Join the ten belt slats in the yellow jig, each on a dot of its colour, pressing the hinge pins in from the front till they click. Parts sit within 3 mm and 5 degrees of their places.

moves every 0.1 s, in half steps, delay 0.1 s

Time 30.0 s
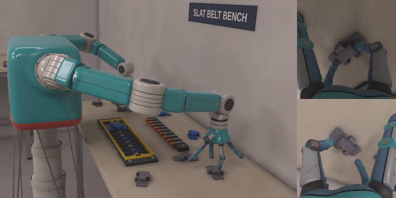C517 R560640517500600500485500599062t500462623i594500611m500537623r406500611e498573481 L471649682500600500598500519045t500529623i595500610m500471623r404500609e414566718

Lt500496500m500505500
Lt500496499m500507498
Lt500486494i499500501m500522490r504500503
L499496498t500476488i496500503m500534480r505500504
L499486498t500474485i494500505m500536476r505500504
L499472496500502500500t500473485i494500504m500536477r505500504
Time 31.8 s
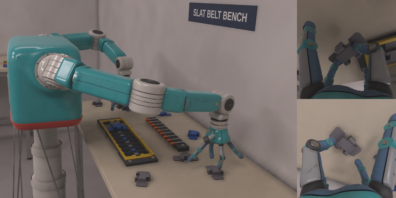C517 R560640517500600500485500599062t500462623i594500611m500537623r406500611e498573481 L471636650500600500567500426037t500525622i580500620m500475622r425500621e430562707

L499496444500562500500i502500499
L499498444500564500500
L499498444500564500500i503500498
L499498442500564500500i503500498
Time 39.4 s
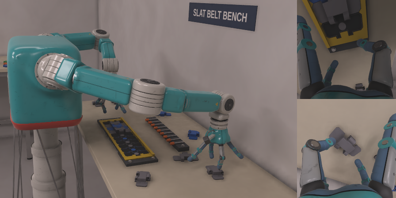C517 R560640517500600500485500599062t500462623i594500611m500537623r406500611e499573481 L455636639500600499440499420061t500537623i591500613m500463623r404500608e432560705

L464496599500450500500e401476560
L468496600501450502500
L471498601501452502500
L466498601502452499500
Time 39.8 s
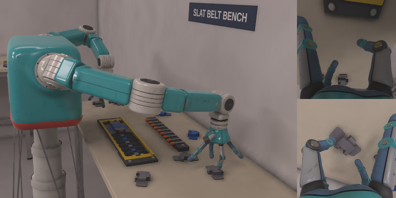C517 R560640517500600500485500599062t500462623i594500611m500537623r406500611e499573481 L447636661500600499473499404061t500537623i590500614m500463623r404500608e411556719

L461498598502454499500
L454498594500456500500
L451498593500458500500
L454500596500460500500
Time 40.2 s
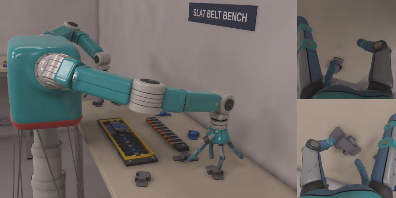C517 R560640517500600500485500599062t500462623i594500611m500537623r406500611e499573481 L439636682500600500507500400061t500537623i590500614m500463623r404500608e388552724

L460504594500464500500
L469516581500470500500
L475526560500478500500
L486528536502486499500
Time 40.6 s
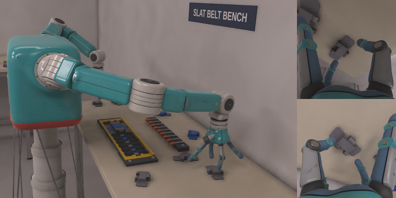C517 R560640517500600500485500599062t500462623i594500611m500537623r406500611e499573481 L430639703500600499536499407061t500537623i590500614m500463623r404500608e370549724

L494524514
L499512503500498500500
hold
L499498498
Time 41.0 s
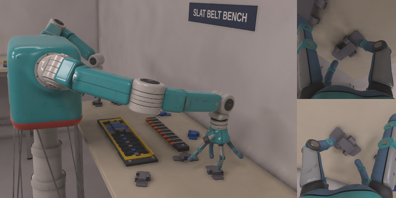C517 R560640517500600500485500599062t500462623i594500611m500537623r406500611e499573481 L429643707500600500540500408061t500537623i590500614m500463623r404500608e370550724

hold
hold
hold
L496512499t500496500i506500495m500504500
L491526499e509506501
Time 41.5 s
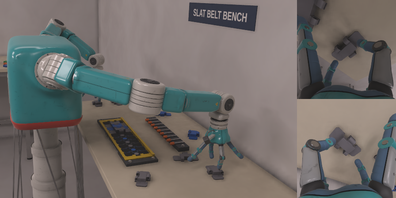C517 R560640517500600500485500599062t500462623i594500611m500537623r406500611e498573481 L429643707500600500540500408061t500537623i590500614m500463623r404500608e370550724

L494524500t500496500m500504500e515504502
L499514498t500496500i503500497m500504500e507508502
L497506499t500496500m500504500e504506501
Lt500496500m500504500
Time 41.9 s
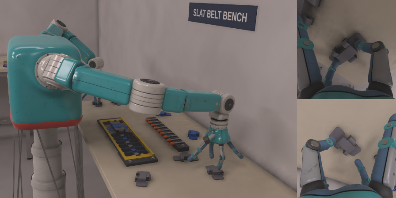C517 R560640517500600500485500599062t500462623i594500611m500537623r406500611e498573481 L428649706500600500540500408051t500532623i595500610m500468623r404500608e372552724

Lt500496500m500504500
Lt500496500m500504500
Lt500496500m500504500
Lt500501500m500504500
Lt500491497i502500498m500514496r502500502
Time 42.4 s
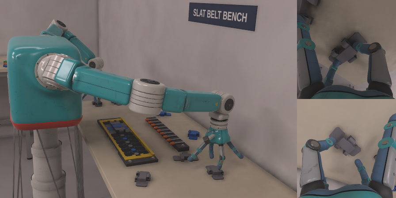C517 R560640517500600500485500599062t500462623i594500611m500537623r406500611e498573481 L428649706500600500540500408042t500527623i593500611m500472623r404500608e372552724

L500496500t500481491i499500500m500527486r504500503
L500486500t500472485i497500502m500536477r505500504
L501470496i496500503m500535478r505500504
L504454480500496500500t500473485i497500502m500535478r505500504
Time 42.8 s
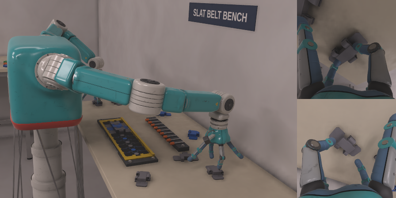C517 R560640517500600500485500599062t500462623i594500611m500537623r406500611e498573481 L428647706500600500540500408037t500526622i588500615m500475622r408500611e372551724

L513444460500488500500i498500501r505500504
L524450434500480500500r506500504
L535466410500474500500i501500499r506500504
L545484402501468502500r506500503
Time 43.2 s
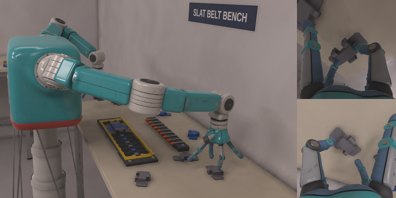C517 R560640517500600500485500599062t500462623i594500611m500537623r406500611e498573481 L432637696500600500549500413037t500525622i582500619m500475622r414500616e373549724

L553492402500464500500r506500503e608524498
L553496400500462500500r506500503e616522489
L547498402500462500500
L537498403499460498500r504500502
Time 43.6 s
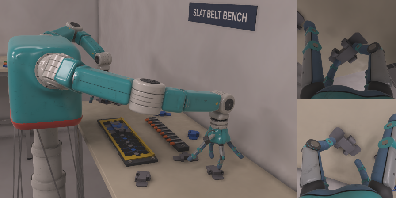C517 R560640517500600500485500599062t500462623i594500611m500537623r406500611e498573481 L443636674500600500570501429037t500525622i581500620m500475622r421500620e394553724

L528498401499460498500
L522498401499460498500
L520496402500460500500
L523496405500460500500e591522442
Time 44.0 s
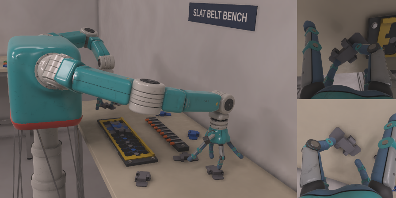C517 R560640517500600500485500599062t500462623i594500611m500537623r406500611e498573481 L449636653500600500588500452037t500525622i581500620m500475622r423500621e416560716

L530498407499460498500e587518435
L534498408497460499500e579518431
L534498408498462501500
L536496405500462500500
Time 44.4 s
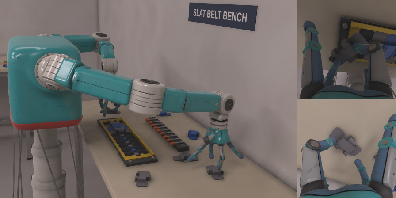C517 R560641517500600500485500599062t500462623i594500611m500537623r406500611e498573481 L456636633500600500598500479037t500525622i581500620m500475622r424500621e435564703

L536496401499460498500
L535498397499460498500
L537498396500462500500
L539496396500464500500
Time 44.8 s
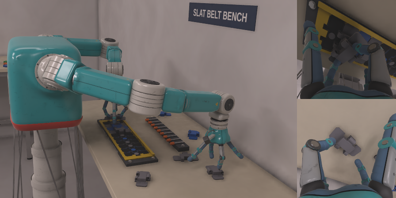C517 R560640517500600500485500599062t500462623i594500611m500537623r406500611e498573481 L464636612500600500600500508037t500525622i581500620m500475622r424500621e448569684

L539498396499468498500
L534502406499472498500
L528508420499478498500
L519514446499486498500
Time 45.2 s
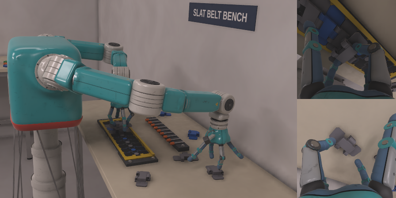C517 R560640517500600500485500599062t500462623i594500611m500537623r406500611e498573481 L472637591500600500595500530037t500525622i581500620m500475622r424500621e456572662

L510518472499492498500
L501512491
hold
L498498501
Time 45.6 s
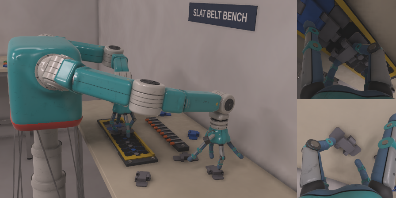C517 R560640517500600500485500599062t500462623i594500611m500537623r406500611e498573481 L474640585500600500594500535037t500525622i581500620m500475622r424500621e457574654

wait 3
Li506500496r488500493
Lr485500491
Li506500496r485500490
Li506500496r487500490
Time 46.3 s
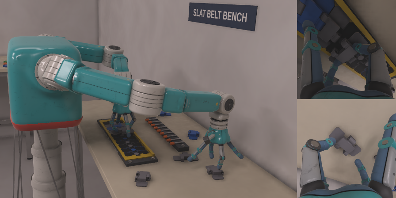C517 R560640517500600500485500599062t500462623i594500611m500537623r406500611e498573481 L474640585500600500594500535037t500525622i583500619m500475622r415500617e457574654

Li506500496
Li506500496
Li506500496
Li505500495
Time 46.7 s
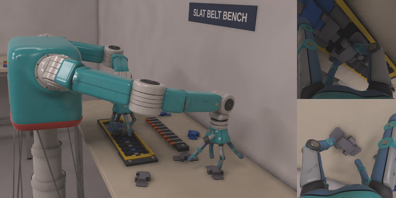C517 R560640517500600500485500599062t500462623i594500611m500537623r406500611e498573481 L474640585500600500594500535037t500525622i588500615m500475622r403500607e457574655

hold
hold
L498506501501500502500
L499514503
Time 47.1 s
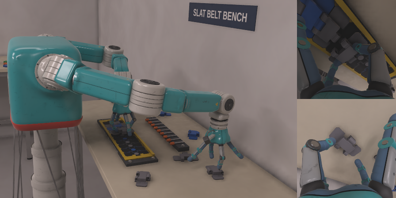C517 R560640517500600500485500599062t500462623i594500611m500537623r406500611e498573481 L474640585500600500594500535037t500525622i592500611m500475622r402500607e457574655

L499516504
L498512507498500501500
L498506507
L500502506500500500500
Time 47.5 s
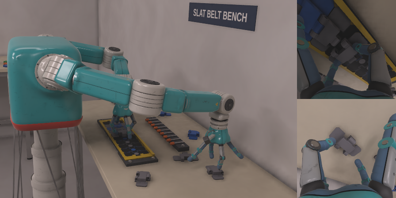C517 R560640517500600500485500599062t500462623i594500611m500537623r406500611e498573481 L474644586499600500594501535037t500525622i593500610m500475622r402500607e456576656

hold
L501496502
L501496502
L501496504
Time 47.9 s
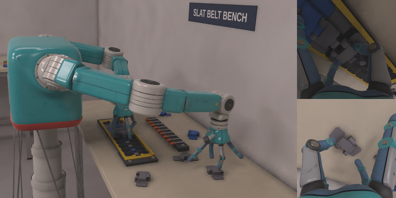C517 R560640517500600500485500599062t500462623i594500611m500537623r406500611e498573481 L474644587499600500594501535037t500525622i593500610m500475622r402500607e456576656

L496500508
L493500513
L495502510
L495502506
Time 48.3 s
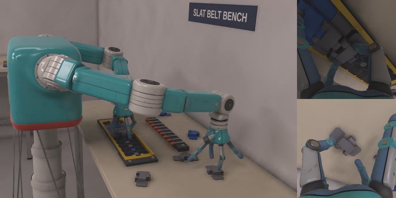C517 R560640517500600500485500599062t500462623i594500611m500537623r406500611e498573481 L474644589499600500594501535037t500525622i593500610m500474622r402500607e456576658

L497502505
L495500506
L497502503
L498502501
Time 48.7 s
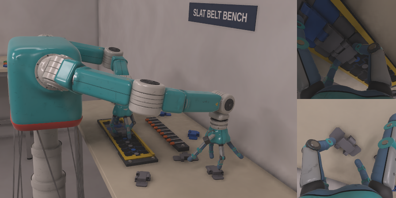C517 R560640517500600500485500599062t500462623i594500611m500537623r406500611e498573481 L473645590499600500594501535037t500525622i593500610m500474622r402500607e456577659

L499500498
L501500497
hold
L499498498
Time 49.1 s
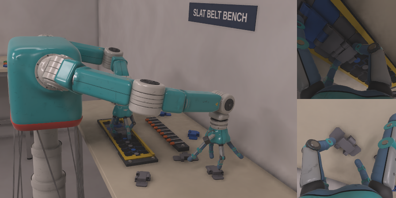C517 R560640517500600500485500599062t500462623i594500611m500537623r406500611e498573481 L473646590499600500594501535037t500525622i593500610m500474622r402500607e456577658

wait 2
Lt500486494i503500498m500520491
L499496498t500499500i501500500m500501500
Lt500501500i499500501m500499500
Lt500503500i498500501m500498500
L498494501t500504500m500498500
Lt500508500i501500499m500493500
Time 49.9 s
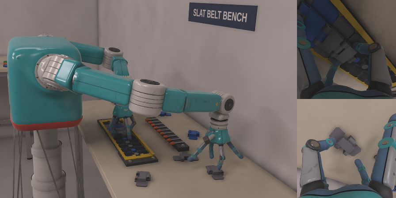C517 R560640517500600500485500599062t500462623i594500611m500537623r406500611e498573481 L473646590499600500594501535043t500527622i593500611m500471623r402500607e456577658

L500494500t500508500i502500499m500492500r501500501
L497494499
L497492499t500503500i502500499
L498488501t500502501r501500501
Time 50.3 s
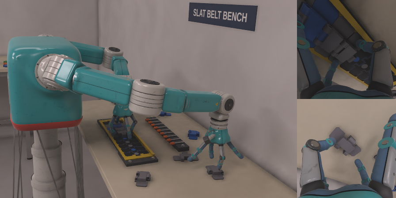C517 R560640517500600500485500599062t500462623i594500611m500537623r406500611e498573481 L473645590499600500594501535058t500536622i595500609m500464623r403500607e456577658

L498482501
L501474504m500499500
L510466518500502500500
L520462538500504500500
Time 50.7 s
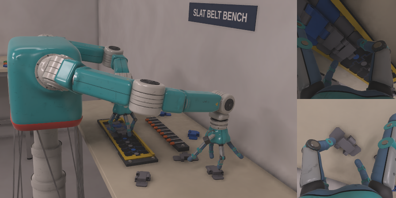C517 R560640517500600500485500599062t500462623i594500611m500537623r406500611e498573481 L474642590499600500594501535061t500538623i596500608m500463623r404500608e456575659

L534470561500506500500
L545482578500508500500
L550492587500510500500
L551496589500510500500
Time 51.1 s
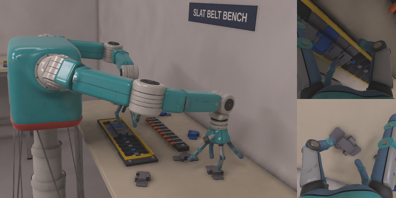C517 R560640517500600500485500599062t500462623i594500611m500537623r406500611e498573481 L481636602499600500595501531062t500538623i596500609m500462623r404500608e455571668

L551496591500510500500
L551496591500510500500
L551498591502512499500
L551498589501512497500
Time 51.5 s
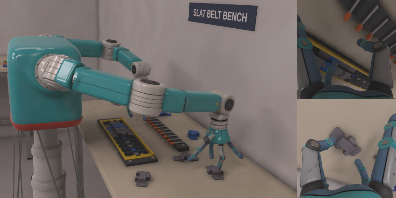C517 R560640517500600500485500599062t500462623i594500611m500537623r406500611e498573481 L492636622499600500597501524062t500538623i596500609m500462623r404500608e451570679

L551496589499512498500
L551494589500512500500
L551496591502512499500
L551496589502512499500
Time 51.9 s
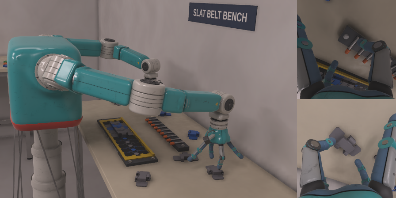C517 R560640517500600500485500599062t500462623i594500611m500537623r406500611e498573481 L504636641499600500599501515062t500538623i596500609m500462623r404500608e448569685

L551498589499510498500
L549504585499510498500
L541516573500508500500
L531526553502506499500
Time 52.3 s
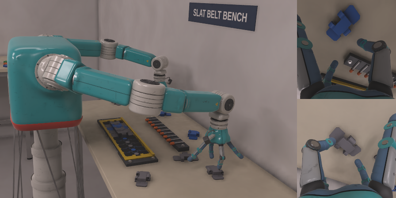C517 R560640517500600500485500599062t500462623i594500611m500537623r406500611e498573481 L515636660500600500600500507062t500538623i596500609m500462623r404500608e448570685

L518528532
L507522515
L501512504
hold
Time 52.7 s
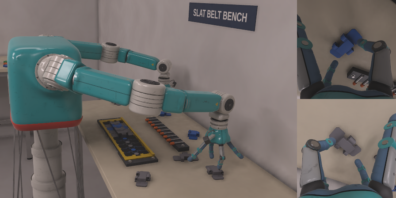C517 R560640517500600500485500599062t500462623i594500611m500537623r406500611e498573481 L520643668500600500600500504062t500538623i596500609m500462623r404500608e450574681

hold
L497496499500502500500
L497496499
hold
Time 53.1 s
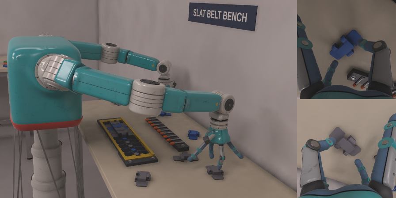C517 R560640517500600500485500599062t500462623i594500611m500537623r406500611e498573481 L520643668500600500600500504062t500538623i596500609m500462623r404500608e450574680

L497500499t500496500m500504501
L494514502t500495500
L492528502t500495500m500505500
L494526502t500494500m500506500
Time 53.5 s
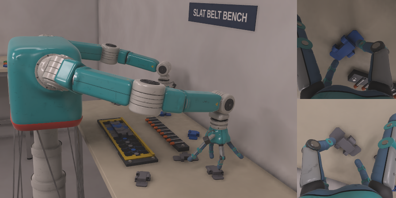C517 R560640517500600500485500599062t500462623i594500611m500537623r406500611e498573481 L519646669500600500600500504055t500534623i596500609m500465624r404500608e450575680

L498516501t500494500m500506500
L497506499t500495500m500506500
L497500499t500494500m500506500
Lt500499500m500506500
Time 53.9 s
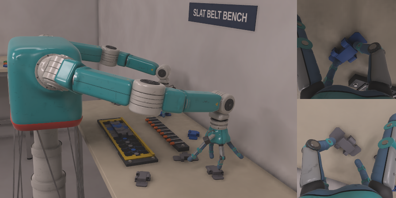C517 R560640517500600500485500599062t500462623i594500611m500537623r406500611e498573481 L519649669500600500600500504043t500528623i596500609m500471623r404500608e449578680

Lt500495498m500508497
Lt500484493i498500502m500523490r502500502
Lt500474486i495500504m500534479r504500504
Lt500472484i493500505m500537476r505500504
L497494499t500472484i494500504r505500504
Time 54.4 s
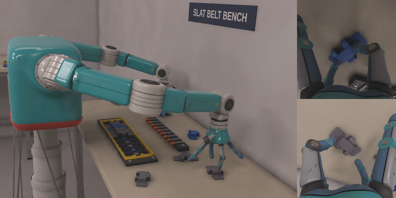C517 R560640517500600500485500599062t500462623i594500611m500537623r406500611e498573481 L519649669500600500600500504038t500525623i593500611m500474623r406500610e449578680

L497484499t500473485i495500504r505500504
L497470497i494500504r505500504
L490452482500498500500r506500504
L482442462500496500500i494500504r506500504
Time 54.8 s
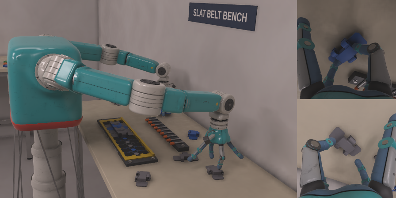C517 R560640517500600500485500599062t500462623i594500611m500537623r406500611e498573481 L518645668500600500600500504037t500525622i586500616m500474623r412500615e449576681

L469448434500494500500i494500503r506500504
L458464412500492500500i494500503r506500503
L454480399500492500500
L453492395500490500500i496500502
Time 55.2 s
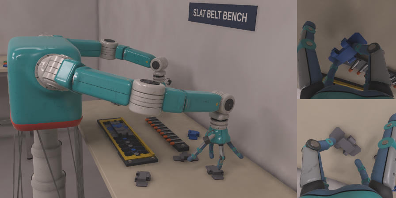C517 R560640517500600500485500599062t500462623i594500611m500537623r406500611e498573481 L512636653500600500600500509037t500525622i579500620m500474623r419500620e448570685

L453498395498488501500r503500502
L453498395498488501500r504500502
L451498396500488500500
L451498396500488500500r501500500
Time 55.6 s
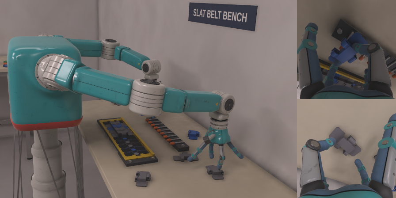C517 R560640517500600500485500599062t500462623i594500611m500537623r406500611e498573481 L502636631500600500599500517037t500525622i576500622m500474623r423500622e450569681

L453498395500488500500r501500500
L453498395500488500500
L453498395500488500500
L453498395498490501500
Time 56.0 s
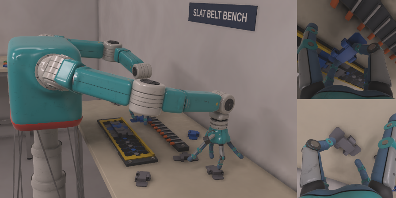C517 R560640517500600500485500599062t500462623i594500611m500537623r406500611e498573481 L492636608500600500597500525037t500525622i576500622m500474623r425500622e454570671

L453498395498490501500
L453498397500490500500
L456504407500492500500
L463510421500494500500
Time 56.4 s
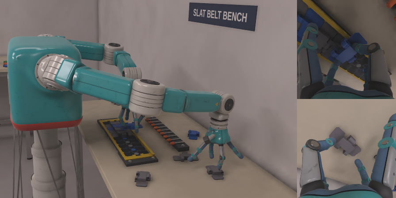C517 R560640517500600500485500599062t500462623i594500611m500537623r406500611e499573481 L482636586500600500595500532037t500525622i576500622m500474623r425500622e457571655

L476514449500496500500
L487518473
hold
L497502499
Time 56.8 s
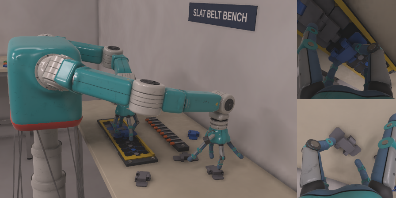C517 R560640517500600500485500599062t500462623i594500611m500537623r406500611e499573481 L477640576500600500594500535037t500525622i576500622m500474623r425500622e457573645

hold
hold
Li506500497m500537476r493500497
Li514500492r485500491
Li515500491r485500491
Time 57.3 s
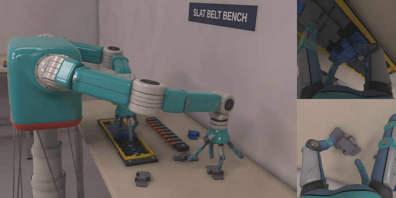C517 R560640517500600500485500599062t500462623i594500611m500537623r406500611e498573481 L477640576500600500594500535037t500525622i579500621m500474623r421500620e457574645

Li513500491r487500491
Li509500492r488500491
Li508500493
hold
